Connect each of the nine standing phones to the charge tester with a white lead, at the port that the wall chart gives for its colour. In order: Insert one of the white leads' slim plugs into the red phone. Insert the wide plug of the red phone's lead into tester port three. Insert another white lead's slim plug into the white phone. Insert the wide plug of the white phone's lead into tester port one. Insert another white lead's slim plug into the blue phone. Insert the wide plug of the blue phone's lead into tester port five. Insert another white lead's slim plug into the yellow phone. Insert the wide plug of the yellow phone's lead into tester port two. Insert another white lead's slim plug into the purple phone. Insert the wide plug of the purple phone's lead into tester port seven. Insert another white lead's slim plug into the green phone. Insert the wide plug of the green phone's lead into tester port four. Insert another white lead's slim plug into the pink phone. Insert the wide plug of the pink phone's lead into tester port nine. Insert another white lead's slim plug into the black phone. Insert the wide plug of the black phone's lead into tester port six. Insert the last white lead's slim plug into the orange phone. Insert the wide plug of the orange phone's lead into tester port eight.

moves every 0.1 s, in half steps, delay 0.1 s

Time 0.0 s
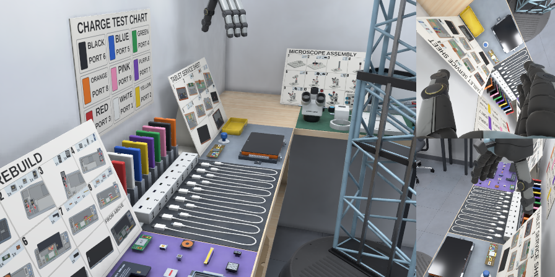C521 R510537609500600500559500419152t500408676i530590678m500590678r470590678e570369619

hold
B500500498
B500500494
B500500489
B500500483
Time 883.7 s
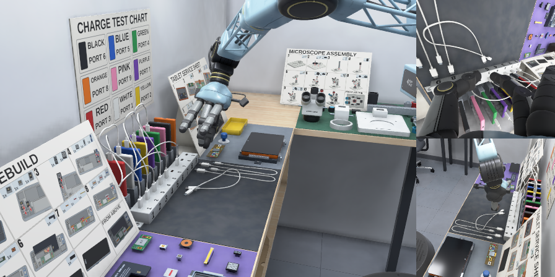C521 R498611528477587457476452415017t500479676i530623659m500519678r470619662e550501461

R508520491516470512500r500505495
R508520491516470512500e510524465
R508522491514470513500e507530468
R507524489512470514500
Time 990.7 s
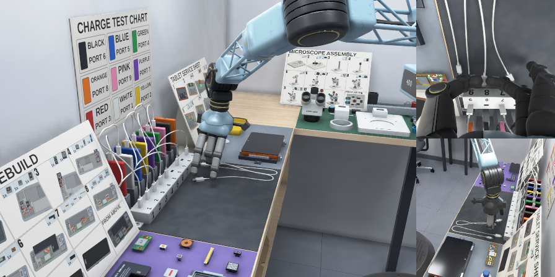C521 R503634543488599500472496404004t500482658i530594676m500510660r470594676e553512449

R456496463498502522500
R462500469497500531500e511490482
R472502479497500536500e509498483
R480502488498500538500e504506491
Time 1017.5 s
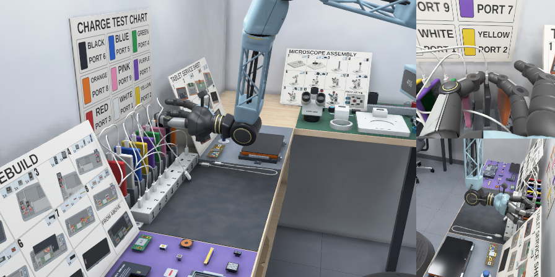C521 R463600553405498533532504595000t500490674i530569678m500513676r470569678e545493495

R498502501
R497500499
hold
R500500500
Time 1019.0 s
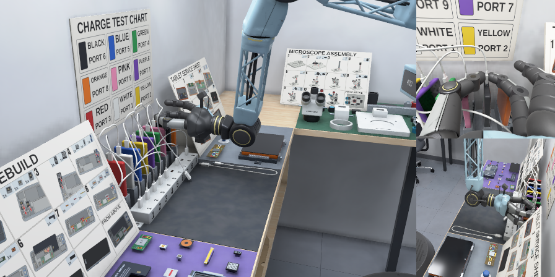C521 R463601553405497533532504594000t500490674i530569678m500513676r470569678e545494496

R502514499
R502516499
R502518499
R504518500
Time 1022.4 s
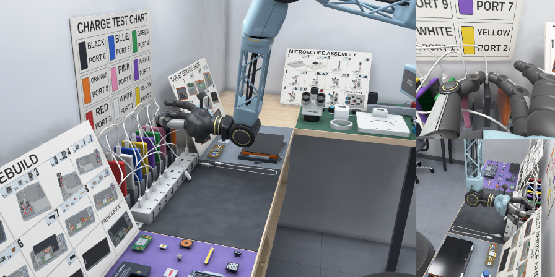C521 R463601553406498533533504594000t500490674i530569678m500513676r470569678e545494495

R500490500
hold
hold
hold
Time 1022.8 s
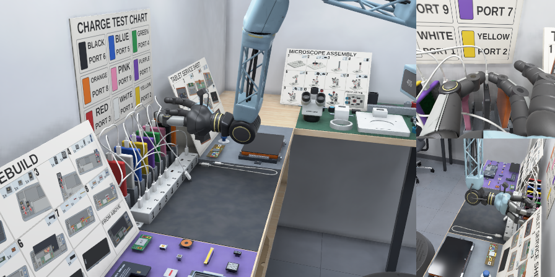C521 R463599553405498533532504594000t500490674i530569678m500513676r470569678e545492495

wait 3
R502504499502504503500
R503510498505508509500
R501512497
R497506499
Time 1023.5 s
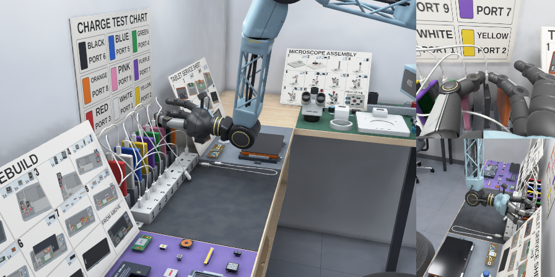C521 R463600553407494536535503593000t500490674i530569678m500513676r470569678e545495495

hold
hold
hold
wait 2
R501502502
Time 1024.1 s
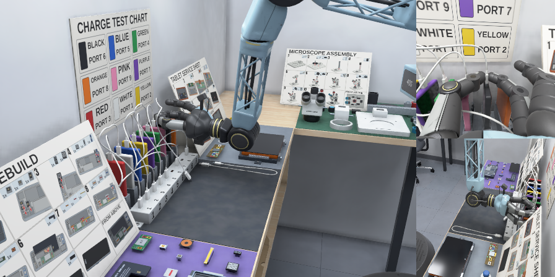C521 R463601553407493536536504593000t500490674i530569678m500513676r470569678e544496494

R499504503
hold
R497502499
R497502499
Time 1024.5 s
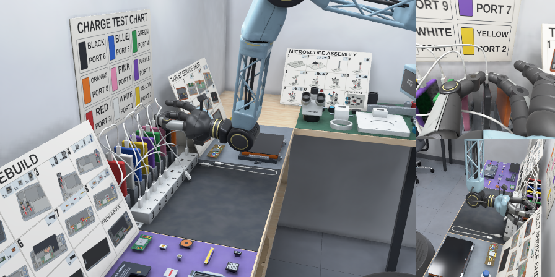C521 R463601554407493536536504593000t500490674i530569678m500513676r470569678e544497495

hold
R498502501
hold
R498504501
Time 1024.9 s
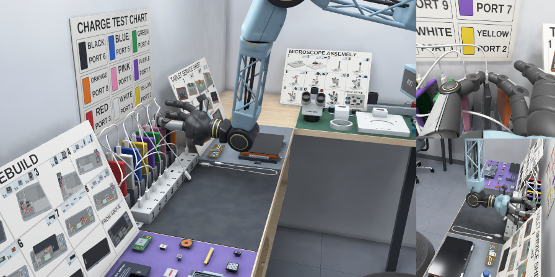C521 R462601554407493536536504593000t500490674i530569678m500513676r470569678e544497495

hold
R500506500
R502508499
hold
hold
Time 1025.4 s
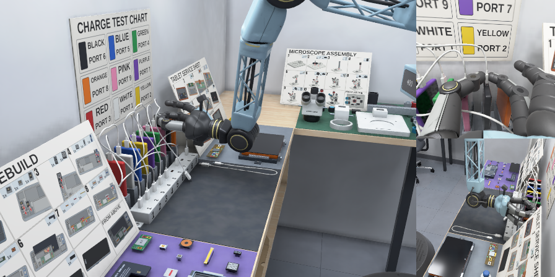C521 R463601554407493536536503593000t500490674i530569678m500513676r470569678e544497495

hold
hold
hold
R500510500501500497500
R500514500500500496500
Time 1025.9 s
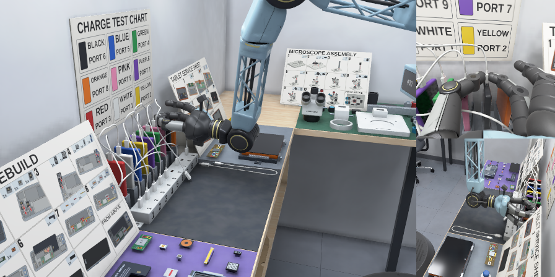C521 R463601554407493536536503593000t500490674i530569678m500513676r470569678e544497495

R502516499499500494500
R502516499497500495500
R500512500497500495500
R502514499499500494500
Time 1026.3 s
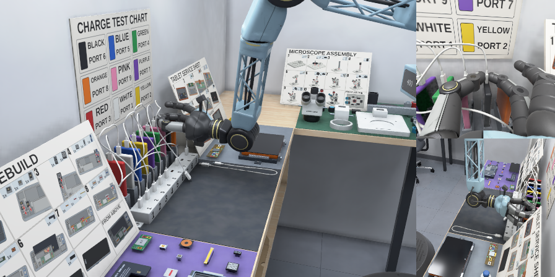C521 R462603554407496536536503593000t500490674i530569678m500513676r470569678e544497495

R502514499
hold
hold
R502506499
R502500499
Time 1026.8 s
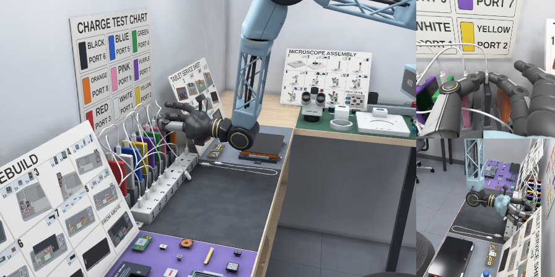C521 R463603554407497536536503593000t500490674i530569678m500513676r470569678e544496495

hold
R500500500
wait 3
Rt500496500m500507499
Rt500495500m500506499
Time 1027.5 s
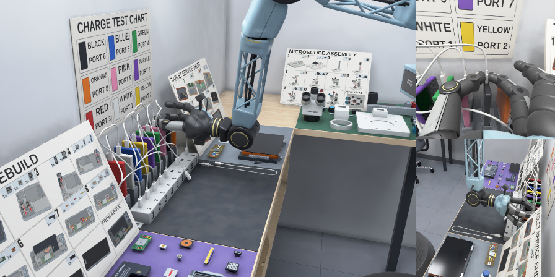C521 R463602553407498536536503593000t500490674i530569678m500513676r470569678e545495495

Rt500493500m500506499
Rt500494500m500508499
Rt500497500m500503501
Rt500501500m500500501
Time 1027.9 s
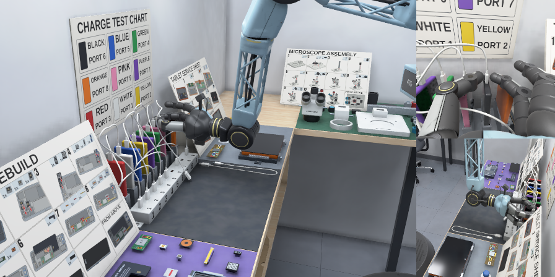C521 R463603553407498536536503593014t500483674i530569678m500521675r470569678e545495495

Rt500505500m500497501
Rt500510500
Rt500506500
Rt500502500
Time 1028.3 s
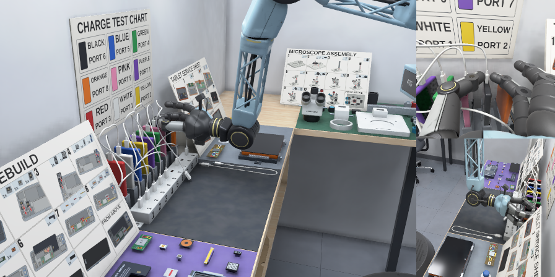C521 R463603553407498536536503593007t500488674i530569678m500519676r470569678e545495495

hold
Rt500497499
Rt500496499
R504500500t500495499
R514500497t500499500e501498493
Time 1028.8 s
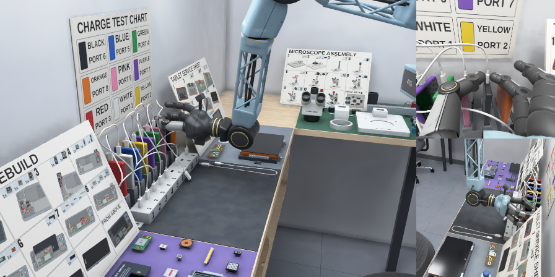C521 R463603553407498536536503593008t500488673i530569678m500519676r470569678e545495495

R526496492t500501501e502494487
R537494488t500504501e503490489
R550492488t500501502m500500501e504486491
R560490484t500498502e505486488
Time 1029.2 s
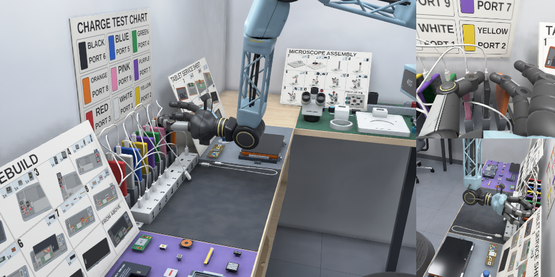C521 R468602552407499536536503593009t500487674i530569678m500519676r470569678e545493493

R552492487m500500502e505488488
R527496491t500497501
hold
Rt500498500
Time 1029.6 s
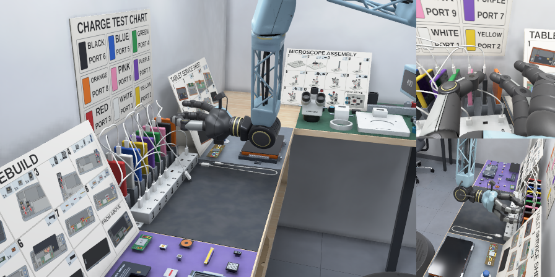C521 R478600549407499536536503593010t500485675i530569678m500519678r470569678e546491491

hold
Rt500499500
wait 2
R540500489498498492500t500494500i500550484m500501500r500549484
R580500475495496487500t500490500i500548485m500505500r500548485
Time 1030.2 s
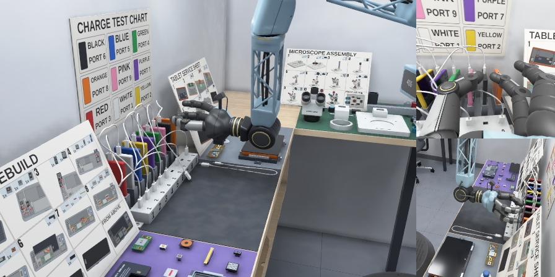C521 R478600549407498536536503593012t500484675i530569678m500519678r470569678e546491491

R596502466495496487500i500541483r500541483e511472482
R592512464498496488500i500516489r500515490e505490476
R589520461499496489500i500511492r500509493e501506477
R588524460498496492500r500507495e496516481
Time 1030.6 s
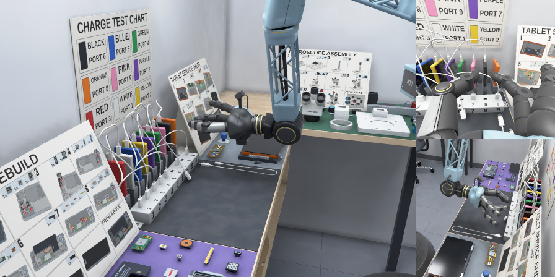C521 R496602543406508533533502594025t500475676i530618662m500523678r470617662e548486488

R583532460498496488500r500504497e496514481
R575538462495496480500r500502498e501506481
R560538468492496474500
R542536476490496471500r500501499
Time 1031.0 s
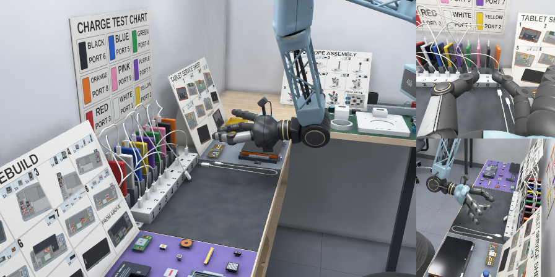C521 R513608534407519530531500595027t500474676i530624658m500524678r470624658e548488484

R524530486490496466500
R514524492489496465500
R504520495489496465500e530428508
R500516500492498465500
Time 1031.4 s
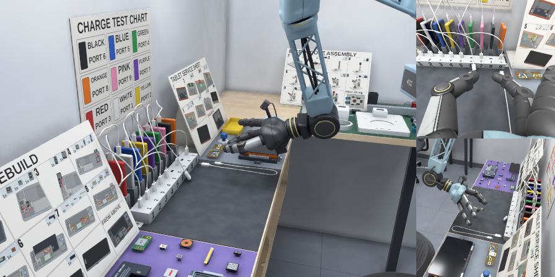C521 R520616531413541526528501596027t500474676i530623658m500524678r470625657e551479485

R500508500496498477500
hold
hold
hold
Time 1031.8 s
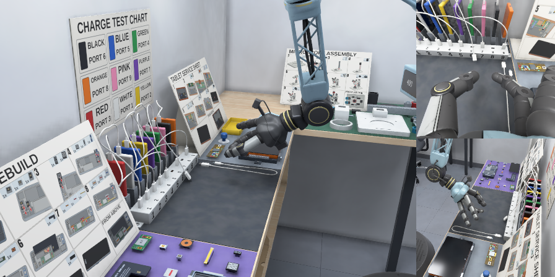C521 R520618530420555523527500596027t500474676i530623658m500524678r470625657e555470486

hold
R489508476
R475516452
R470518439
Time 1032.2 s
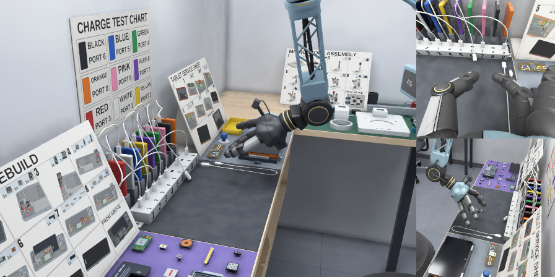C521 R519619529420556522527500596027t500474675i530623658m500524678r470625657e555470485

R473516444e504510454
R485512465
hold
R500500500
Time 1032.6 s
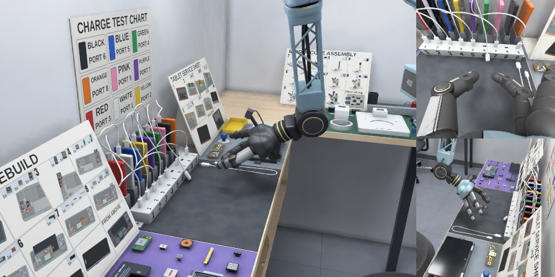C521 R514622518420556523527500596027t500474675i530623658m500524678r470625657e556472476

hold
hold
hold
hold
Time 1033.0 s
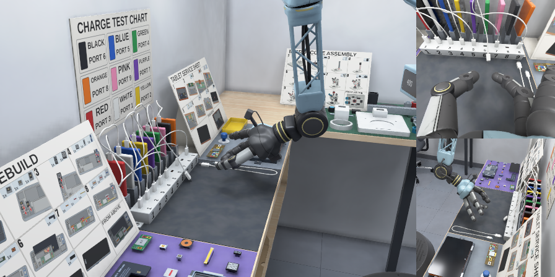C521 R514622518420556523527500596027t500474675i530623658m500524678r470625657e556472476

R473502509
R447504516
R434506521e495502516
R437506519e495504512
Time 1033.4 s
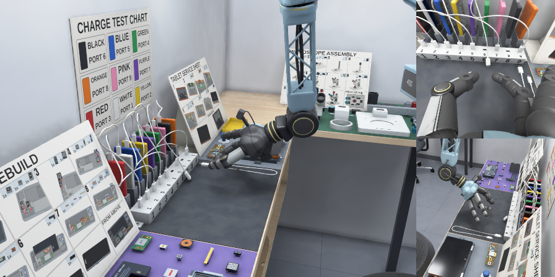C521 R507623520420556523527500596027t500474675i530623658m500524678r470625657e555472478

R437506519e494506515
R438506521e494506517
R437506519e493508516
R443506516e492510514
